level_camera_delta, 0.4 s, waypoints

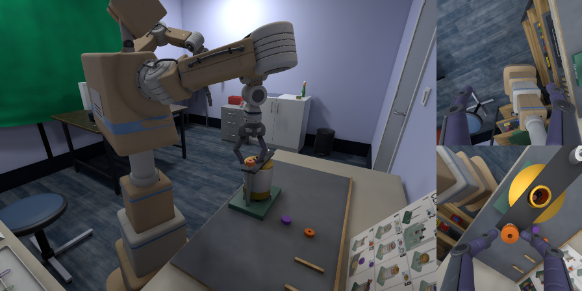R 113 353 707, 0 100 0, 100 0 9, 39, tips 0 -28 146, 0 27 147. L -86 237 1197, 0 100 0, 59 0 -81, 126, tips 0 75 146, 0 -74 147. Base. Camera 590, 0 38 92, 100 0 0

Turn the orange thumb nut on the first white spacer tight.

R501500501500504500486t500509500i500491500 L500500500500500500500 B500500500
